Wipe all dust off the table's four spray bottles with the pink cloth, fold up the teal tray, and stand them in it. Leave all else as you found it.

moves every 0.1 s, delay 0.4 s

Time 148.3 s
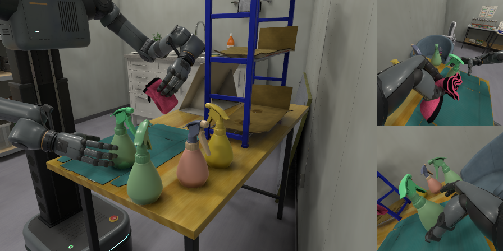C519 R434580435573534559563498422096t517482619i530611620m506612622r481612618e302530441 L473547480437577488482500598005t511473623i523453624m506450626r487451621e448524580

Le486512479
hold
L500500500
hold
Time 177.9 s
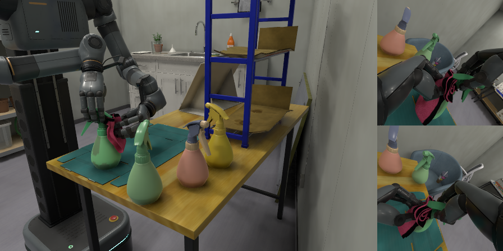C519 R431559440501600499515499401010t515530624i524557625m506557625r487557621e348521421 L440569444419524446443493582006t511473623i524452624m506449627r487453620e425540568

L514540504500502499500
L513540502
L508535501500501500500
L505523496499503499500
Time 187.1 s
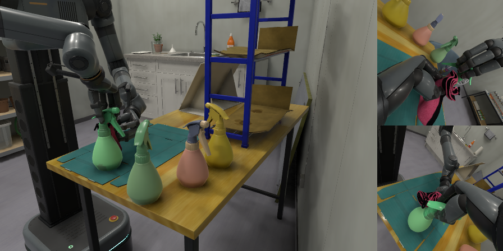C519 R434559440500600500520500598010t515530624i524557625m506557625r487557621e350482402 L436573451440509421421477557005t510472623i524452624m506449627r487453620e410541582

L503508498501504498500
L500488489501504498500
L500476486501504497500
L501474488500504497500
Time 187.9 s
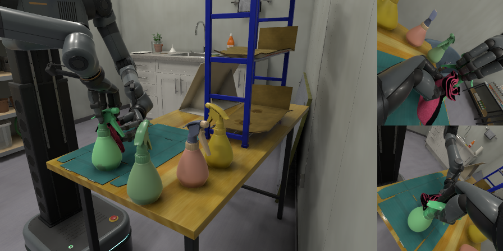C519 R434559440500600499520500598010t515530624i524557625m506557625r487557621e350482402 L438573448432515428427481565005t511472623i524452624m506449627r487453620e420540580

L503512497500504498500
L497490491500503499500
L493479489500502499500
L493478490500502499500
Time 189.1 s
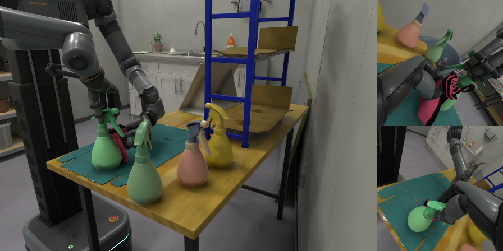C519 R434559440500600499520500598010t515530624i524557625m506557625r487557621e350482402 L444581446423521440437488577005t511473623i524452624m506449626r487454620e428539571

L497493498500500500500
L506509497499504498500
L510519495498506498500
L509520495498505498500
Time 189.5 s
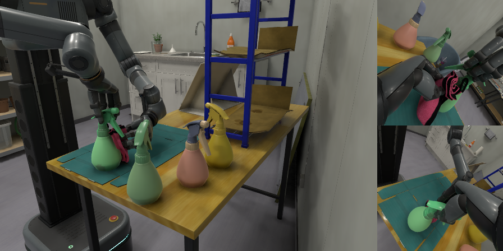C519 R433559440500600499520501598010t516530624i524557625m506557625r487557621e350482402 L443577445423523441437489577005t511473623i524452624m506449626r487454620e429538570

L501507497500502499500
L494491501501498501500
L487480504502494503500
L483477506503491504500
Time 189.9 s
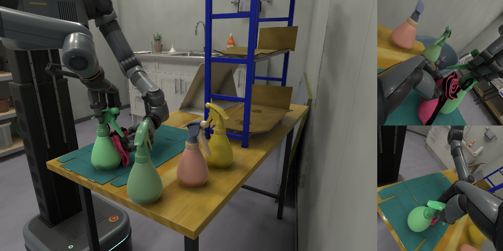C519 R434559440500600500520500598010t516530624i524557625m506557625r487557621e350482402 L446583444420523445442493581005t512473623i524452624m506449626r487454620e430538562

L488488506502493504500
L498505505
L503517504
L504521503
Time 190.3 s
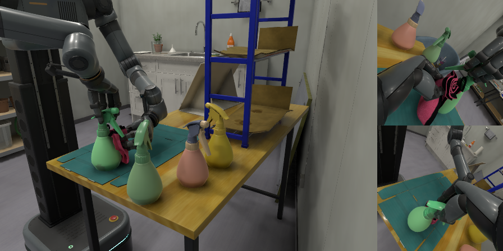C519 R433559440500600500519500598010t516530624i524557625m506557625r487557621e350482402 L443578445422523441438489578005t511473623i524452624m506449626r487454620e429538567

L502515502
hold
hold
hold
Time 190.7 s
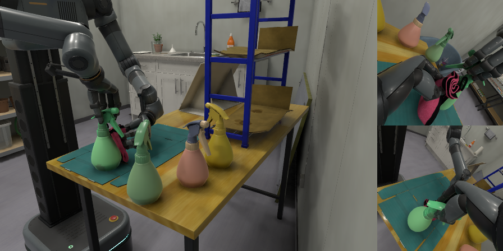C519 R433559440500600500519500598010t516530624i524557625m506557625r487557621e350482402 L443580447424521438435487575005t511473623i524452624m506449626r487454620e427539572

hold
hold
R500499501 L504500504
R500495501500499500500 L509500508
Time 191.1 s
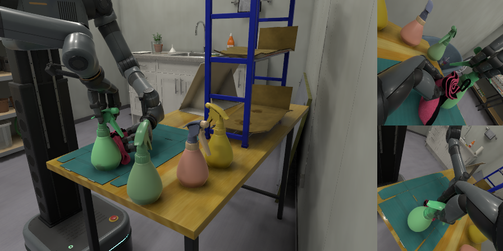C519 R433559440500600500519500598010t516530624i524557625m506557625r487557621e350482402 L443583447424521438435487575005t511473623i524452624m506449626r487454620e426539570

R501494501500492500500e507497501 L513499510
R500495501500482500500e514499503 L513499511
R500497502501471500500e525503507 L512500511
R500498502501463500500 L510501509
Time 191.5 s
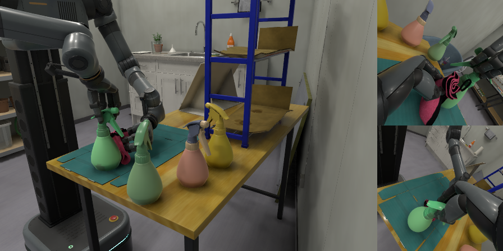C519 R433558440500600500519500598011t516530624i524557625m506557625r487557621e350482402 L445583448424521438435487575005t511473623i524452624m506449626r487454620e426539570

R500499502500459500500 L509501504500502499500
R499500501499458500500e533502514 L509501499499504497500
R499499501500458500500 L508500494498506495500
R499499501500457500500 L506499491499508494500
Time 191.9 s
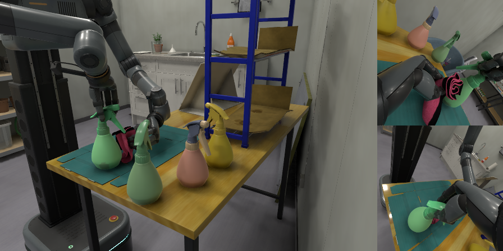C519 R433557441500600501479500598011t516530624i524557625m506557625r487557621e359483405 L450583453424521438435487575005t511473623i524452624m506449626r487454620e428538573

R499499501500458500500e525497514 L503496491499506495500
R499499501499459500500 L499492493500504497500
R498499501499466500500 L496489496500502498500
R498500501499476500500 L494488496
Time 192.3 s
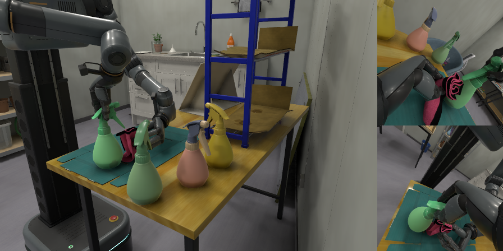C519 R433557441500600501426500567011t516530624i524557625m506557625r487557621e372484411 L454584451421525444441492580005t511473623i524452624m506449626r487454620e432537567

R499503500499487500500 L487496493
R499507500 L483503489
R499507500 L483506488
R500505499 L486505491
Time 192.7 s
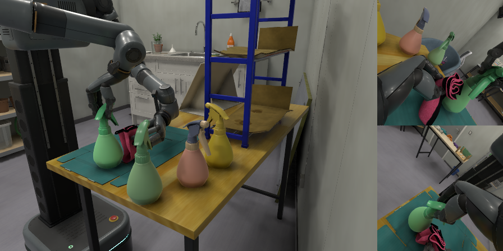C519 R433557441500600500403500523011t516530624i524557625m506557625r487557621e378483415 L452580449420527447444494582005t511473623i524452624m506449626r487454620e433537566

L492503495
hold
hold
L496498497
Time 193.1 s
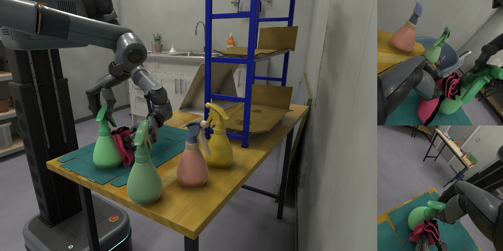C519 R432559441500600500402500519010t515530624i524557625m506557625r487557621e379484415 L446581445420527447443494582006t512473623i524452624m506449626r487454620e431538564

L491486496502500495500
L485473495503500490500
L484467495502500492500
L487471496
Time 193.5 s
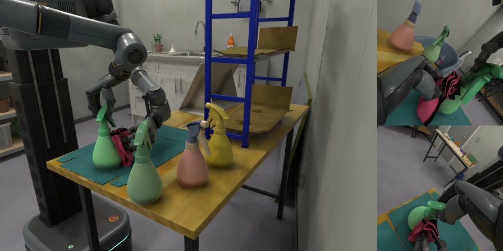C519 R432559442500600499402500519010t515530624i524557625m506557625r486558621e379484415 L446581445420527447443494582006t512473623i524452624m506449626r487454620e430538564

L493488498502499500500
L497504500503497499500
L499513502504497498500
L499515502504497499500
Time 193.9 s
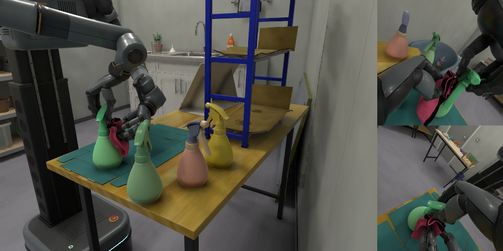C519 R432559441500600499402500519010t515530624i524557625m506558625r486558621e379484415 L441570444424537447442498582006t512473623i524452624m506449626r487454620e433536572

L499504500502499501500
L497491498499501502500
L495486495496502504500
L494487494496503505500
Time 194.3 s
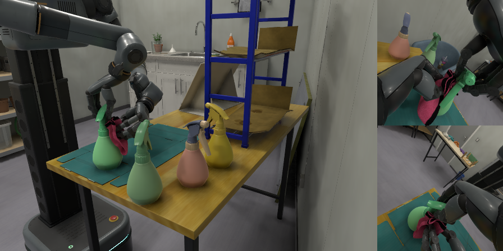C519 R432559442500600499402500519010t515530624i524557625m506558625r486558621e379484415 L441572444427541446439495579006t511473623i524452624m506449626r487454620e432536573

L498496495497504500500
L501506496498505494500
L503515496498505492500
L503517496498505493500
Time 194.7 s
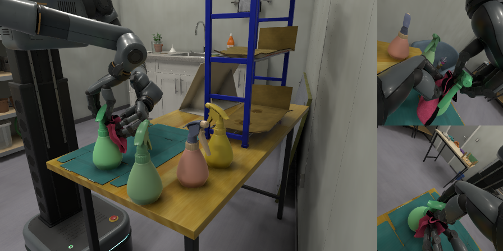C519 R432559441500600499402500519010t515531624i524557625m506558625r486558621e378484415 L440568444424536446440495580005t511473623i524452624m506449626r487454620e433536573

L502504498499503498500
L499490498500501503500
L495485498500500506500
L493487498500499507500
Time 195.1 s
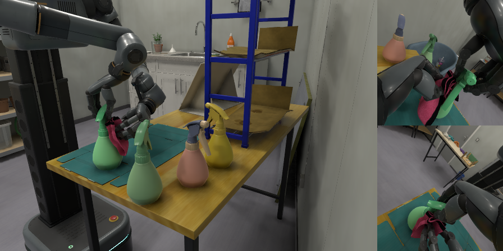C519 R432559441500600499402500519010t515530624i524557625m506558625r486558621e379484415 L442572443424541450446503584006t512473623i524452624m506449626r487454620e434536569

L496497500502497503500
L499508502504495498500
L500516504505495497500
L499518504505495498500
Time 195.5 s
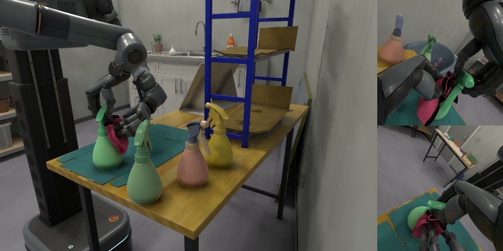C519 R432559441500600499402500519010t515531624i524557625m506558625r486558621e379484415 L441568443422537450446500584006t512473623i524452624m506449626r487454620e435535570

L500504502503497501500
L497491499500500503500
L494486495497502505500
L495489494495503505500
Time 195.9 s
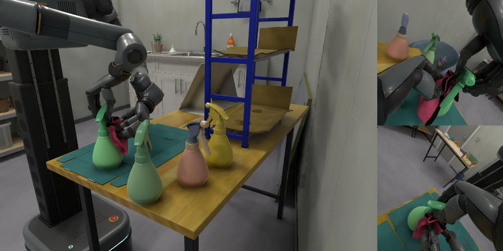C519 R432559441500600499402500519010t515531624i524557625m506558625r486558621e379484415 L441572444427541446440496580006t511473623i524452624m506449626r487454620e433536573

L499501496496503502500
R501504500 L502512498499503498500
L501512499
L500507499
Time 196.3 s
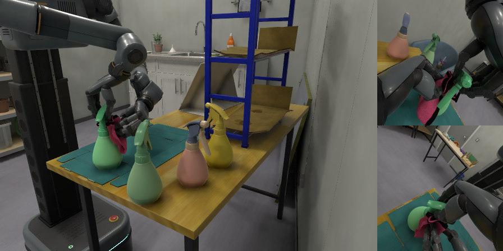C519 R432559441500600499402500519010t515531624i524557625m506558625r486558621e379484415 L440569444424537446441495580005t511473623i524452624m506449626r487454620e433536573

hold
hold
hold
R501501499 L507498505
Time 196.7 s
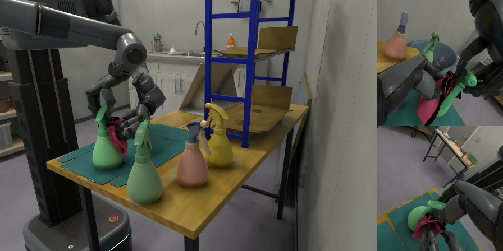C519 R432559441500600499402500519010t515531624i524557625m506558625r486558621e379484415 L441571443423536448443497582006t512473623i524452624m506449626r487454620e434536571

R501499499 L517493512500500499500
R500497499 L527487521498499495500
R500495500500502500500 L530483529495500489500
R500493501500510500500e498495497 L527481535493501481500
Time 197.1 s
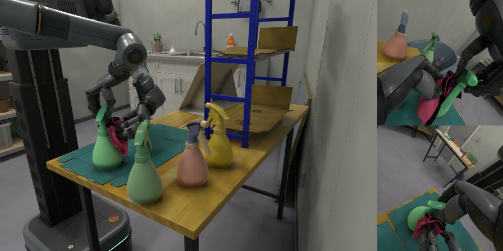C519 R432559441500600499402500519010t515531624i524557625m506558625r486558621e379484415 L441571444423536448443497582006t512473623i524452624m506449626r487454620e434536571

R500493501500520500500e495496495 L523480537493502476500
R500493500500532500500e487499491 L523477536500508478500
R501494498500542500500e479500487 L526473534508514483500
R502494497500546500500e473498484 L529470531515518488500
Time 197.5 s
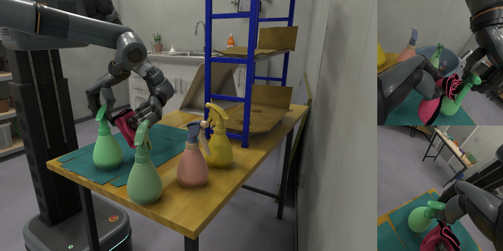C519 R432558441500600500403500523011t515530624i524557625m506558625r486558621e378483415 L453566453428543445443508582006t512473623i524452624m506449626r487454620e435533578

R501493498500546500500e469497483 L529470529519520492500
R500492499500546500500e465495483 L524474524517517494500
R500492499500547500500e462493484 L517481518513512496500
R499492499500547499500e459490485 L508490510508507498500
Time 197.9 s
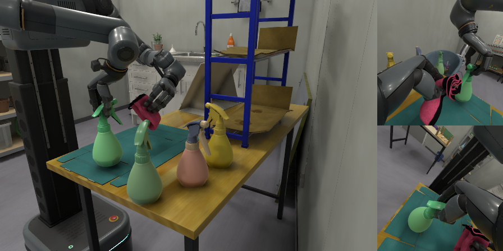C519 R433555441500600499426500568011t515530624i524557625m506558625r486558621e373482411 L463556470437565457459520589006t512473623i524452624m506449626r488454620e440525590

R499492498500547499500e457487487 L502496503
R499493498500547500500e460487491
R499493499500546500500e464484494 L500499500
R499494499500543499500e468481496
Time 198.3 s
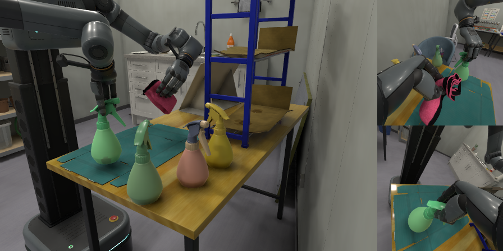C519 R433552440499600499487501599011t515530624i524557625m506558625r486558621e359480404 L472547480437577486480501598006t512473623i524452624m506450626r488454620e454513589

R498494500500540499500
R499493501500535499500
R499494501500528499500
R499496501500518499500
